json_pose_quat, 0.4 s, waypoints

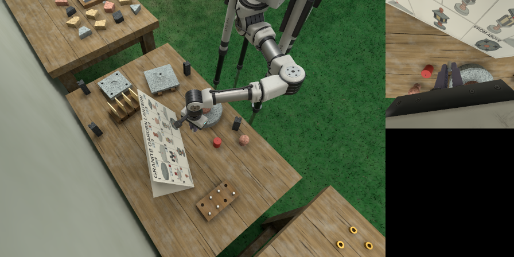R 713 57 136, 1 0 -100, 1 -100 0, 11. Base. Camera 1089 348 1042, -36 -29 -89, -62 78 0
{"arm": {"position": [0.713, 0.057, 0.136], "rotation": [0.001, 1.000, 0.006, 0.003], "gripper": 0.011}, "base": [0.000, 0.000, 0.000]}

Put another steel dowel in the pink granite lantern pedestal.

{"arm": {"position": [0.714, 0.058, 0.135], "gripper": 0.000}, "base": [-0.028, -0.055, -0.001]}
